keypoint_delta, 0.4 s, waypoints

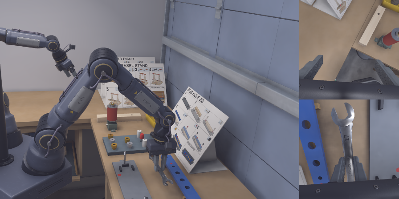R 89 671 1056, 0 100 0, -95 0 -30, 17. L -385 488 1614, 39 86 32, 63 0 -77, 110. Base. Camera 747, 3 34 94, 100 -7 0

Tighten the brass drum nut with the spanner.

R466446552480500502521500498 L500500500500500500500500500 B500500500
